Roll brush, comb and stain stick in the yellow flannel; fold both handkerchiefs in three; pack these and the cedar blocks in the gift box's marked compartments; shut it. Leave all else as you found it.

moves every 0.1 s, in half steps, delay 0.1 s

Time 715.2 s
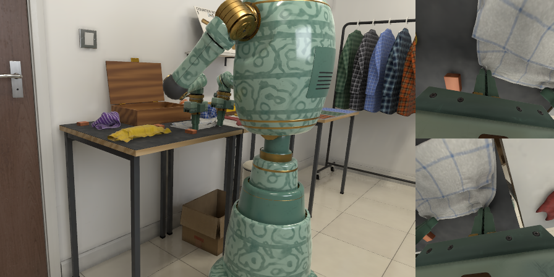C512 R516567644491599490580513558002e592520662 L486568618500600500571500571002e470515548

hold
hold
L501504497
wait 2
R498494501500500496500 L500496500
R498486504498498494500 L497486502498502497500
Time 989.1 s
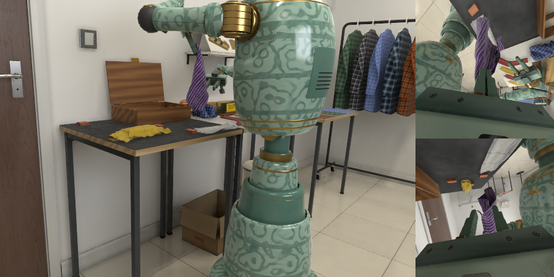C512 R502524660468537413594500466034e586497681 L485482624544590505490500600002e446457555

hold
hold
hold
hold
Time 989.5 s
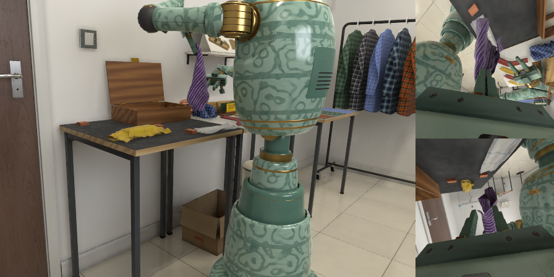C512 R502524660468537413594500466034e586497681 L485482624544590505490500600002e446457555

hold
hold
hold
hold
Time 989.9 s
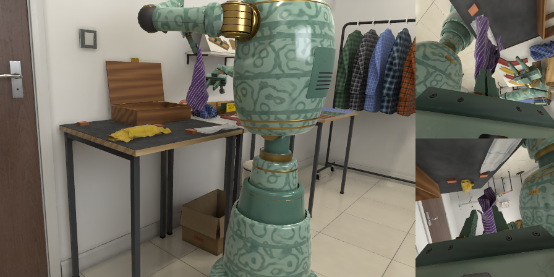C512 R502524660468537413594500466034e586497681 L485482624544590505490500600002e446457555

hold
R501498497500502500500 L501498502500494500500
R501498497500504500500 L499498506500488500500
R501496497500508500500 L497498507500482500500
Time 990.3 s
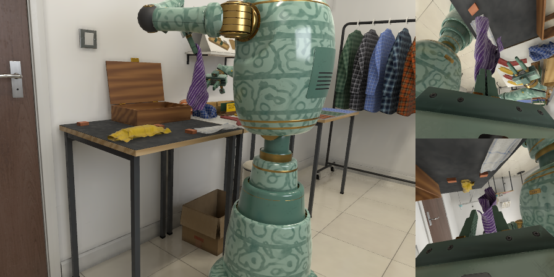C512 R502523660467537413594500465034e587497681 L485482624544590506487500599002e446457554

R501496497500510500500 L496498509498478501500
R501496497500510500500 L495498510499476503500
R499496498498508501500 L496498512501474502500
R499496498498508501500 L495496510500474500500
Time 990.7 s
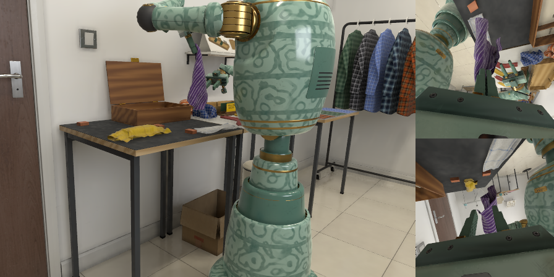C512 R501523659461537416591500458034e590498681 L484482627541590513471500596002e446456553

R500496496500510500500 L495496510500476500500
R501496497501510502500 L495496510500476500500
R501494497501510502500 L495498510500476500500
R501496497500510500500 L495498510501476502500
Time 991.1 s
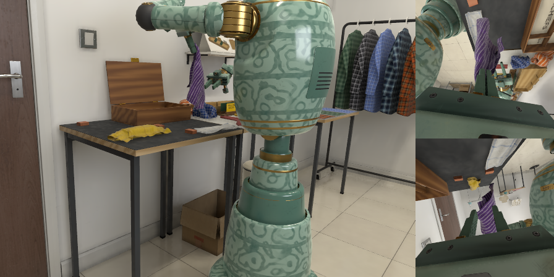C512 R501522659455537419588501452034e594498680 L482481629538590520453500588002e445455552

R498496497498510501500 L495498510501476502500
R498496497498508501500 L495498510500474500500
R501494497500508500500 L494498509500474500500
R501494497500510500500 L494496509500476500500
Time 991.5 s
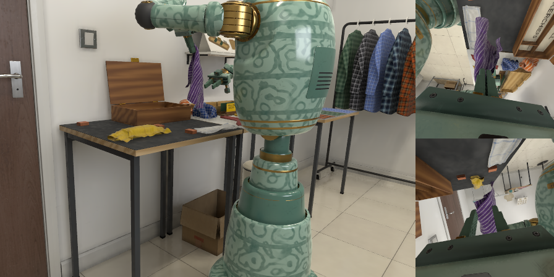C512 R501521658449536422584501446034e598499680 L481481632533590527437500577002e445454551

R501496497500510500500 L495496510500476500500
R501496497500510500500 L493498511500476500500
R501496497498510501500 L492498510500476500500
R501496497498508501500 L494498509500476500500
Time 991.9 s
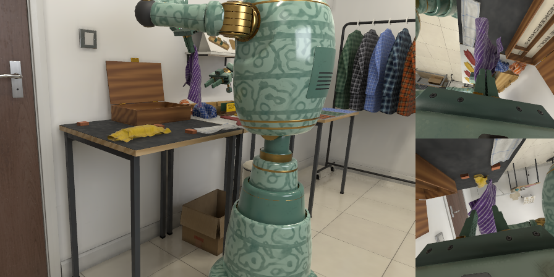C512 R501520658443536426580501439034e602499680 L479481634528590533423500564002e445453550

R501496497500508500500 L494496509500476500500
R499496498500510500500 L495496510500476500500
R499496498500510500500 L495498510500476500500
R501496497500510500500 L494498509501476502500
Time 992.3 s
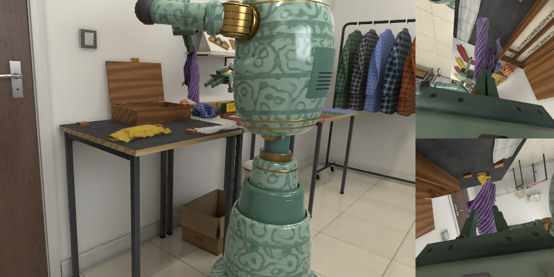C512 R500520658438536430575500434034e605500680 L478480636521590537413500549002e445451550

R501494497498510501500 L494498509501476502500
R501494497498510501500 L494496509500474500500
R501496497500508500500 L494496509500474500500
R499496498500508500500 L494498509500476500500
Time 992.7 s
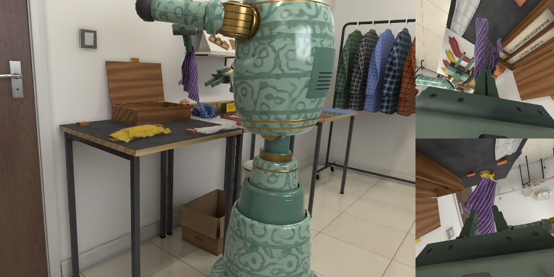C512 R500519657433535435570500428034e608499679 L476480639513590541405500531002e445448550

R499496498500510500500 L494498509500476500500
R501496497500510500500 L494498509500476500500
R501496497500510500500 L494496509500476500500
R501496497499510503500 L494496509500476500500
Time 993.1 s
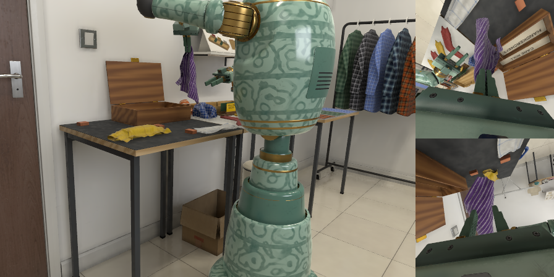C512 R500518657429535440565500424034e611499679 L475480641506590542401500513002e446445551

R501496497499508503500 L494498509500476500500
R501496497500508500500 L494498509500476500500
R499494498500510500500 L494498509500476500500
R499496498500510500500 L493498507500476500500
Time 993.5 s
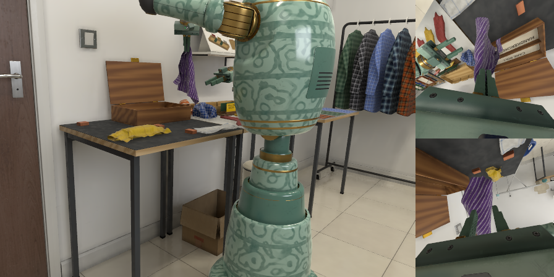C512 R500517657424535445559501419034e614499679 L473479643498591542400500494002e448442553

R501496497500510500500 L493496507500476500500
R501496497500510500500 L494496509500476500500
R500496496498508501500 L494496509501474502500
R499498498498508501500 L493498507501474502500
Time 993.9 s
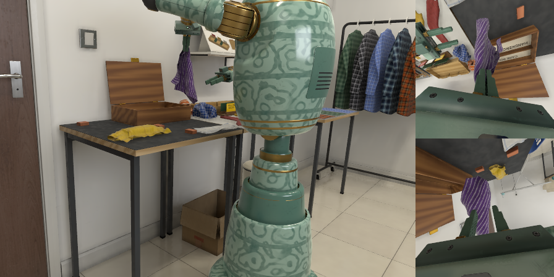C512 R500517656420534451553501415034e616498679 L471479645490590541403500476002e450438555

R498498497500510500500 L494498506500476500500
R498496497500510500500 L493496507500476500500
R497494495500510500500 L493496507500476500500
R496496493500510500500 L495498508500476500500
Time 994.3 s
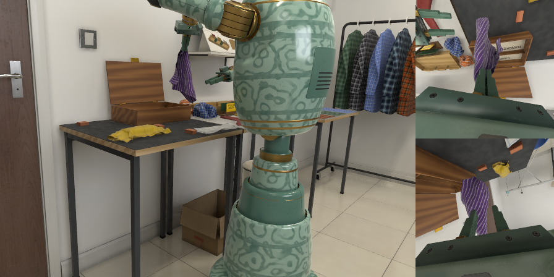C512 R499516656417534456546500411034e618497679 L470479647482590539409500458002e452435558

R492496491500510500500 L495498508500476500500
R491496489500510500500 L494498506500476500500
R491496489499508503500 L493496507500476500500
R489496490499508503500 L493498507500476500500
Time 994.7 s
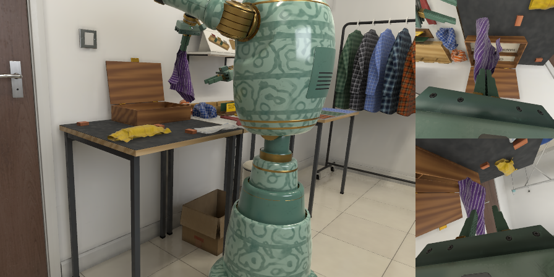C512 R497516654413534463540500408034e618496679 L468478649475591535419500441002e456431562

R490496488500510500500 L494498506500476500500
R491496489500510500500 L494496506500476500500
R491496489499508503500e495508496 L494496506500476500500
R491496489499508503500 L494498506501474502500
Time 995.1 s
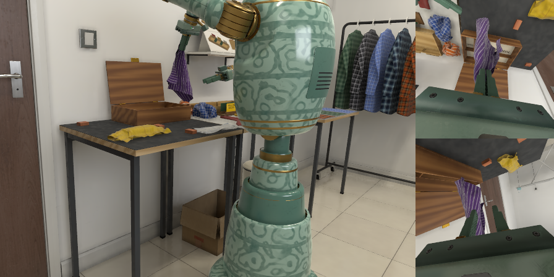C512 R495515652411533469533500406034e616497679 L467478650470591529431500427002e459429565

R491496489500510500500 L495498508501474502500
R491496489500510500500 L494496506500476500500
R489496490501510502500 L494496506500476500500
R489496490501510502500 L494498506500476500500
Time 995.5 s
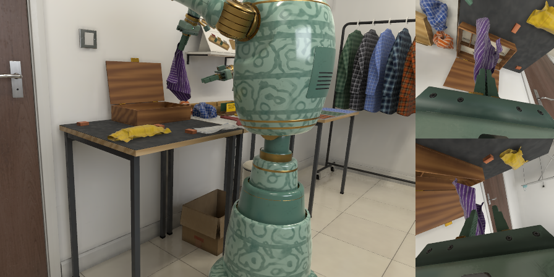C512 R493514650408532475526500404034e615502676 L465477652464591523447500415002e464426569

R491498489498510501500 L494498506500476500500
R492498491498508501500 L496496505500480500500
R493496493500506500500 L498498504500484500500
R494496494500506500500 L497498502500486500500
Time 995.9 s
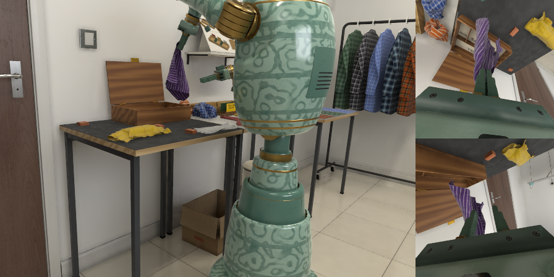C512 R491514648407531481520500402034e613509671 L464477653461591516461500408002e469425573

R497498495 L498498501500490500500
R499500498501502502500
L500500500
hold
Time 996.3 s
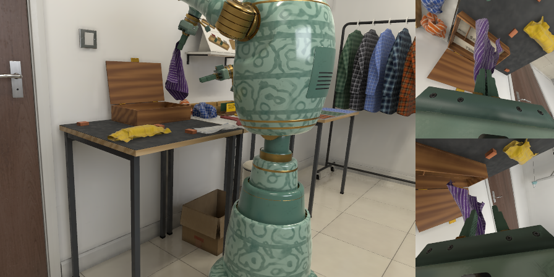C512 R490514647406531484517500401034e611512669 L464477654460591514467500406002e471425575

hold
hold
hold
hold
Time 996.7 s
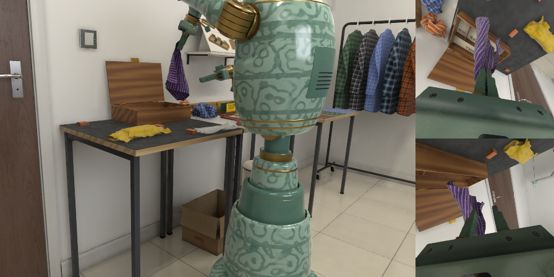C512 R490514647406530484517500401034e611512669 L464477654460591514467500406002e471425575

hold
hold
hold
hold
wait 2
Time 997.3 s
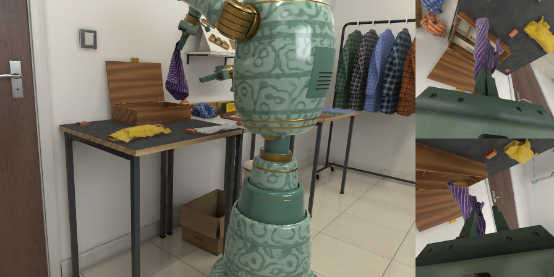C512 R490514647406530484517500401034e611512669 L464477654460591514467500406002e471425575

hold
hold
hold
hold
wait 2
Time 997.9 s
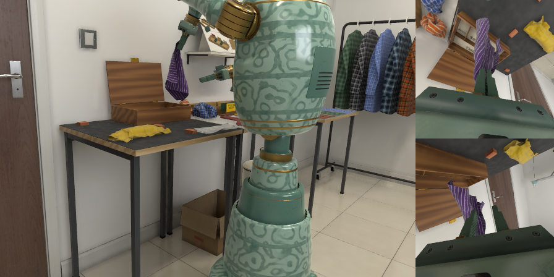C512 R490514647406530484517500401034e611512669 L464477654460591514467500406002e471425575

hold
hold
L502498499500498500500
R496498498500502500490
R489496497498504501500
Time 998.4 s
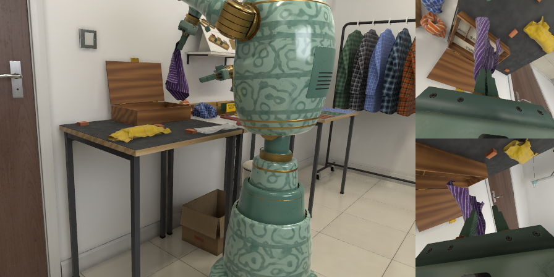C512 R490514647406531484517500401034e611512669 L464477654460591514468500405002e471425575

R480494498499506503500
R470492498500510504500
R463490497500512507500
R460490497500512507500
